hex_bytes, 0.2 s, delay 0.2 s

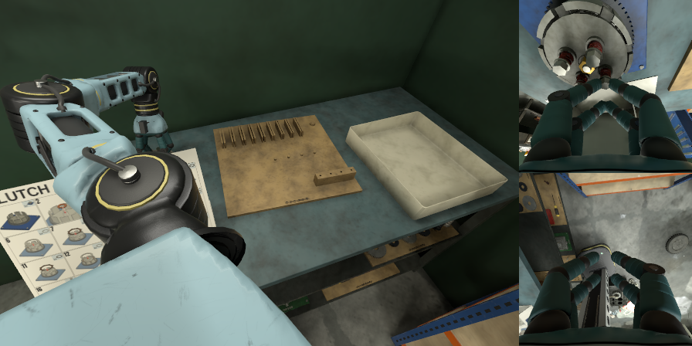R 461 367 -100, 0 100 0, 25 0 -97, 15, tips 19 -16 131, 19 15 131, -19 16 131, -19 -16 131. L -307 520 513, 0 92 -39, 100 0 -2, 6, tips 19 11 129, 19 -12 130, -19 -4 131, -19 6 130. Base. Head 58 49. Camera 640, 0 75 66, 100 0 0

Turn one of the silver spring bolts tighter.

800800800800800800DE38008008008008008008008008008008008007FD7F280183E7F8894FFF800800800800800800800800800800800800800800800800800
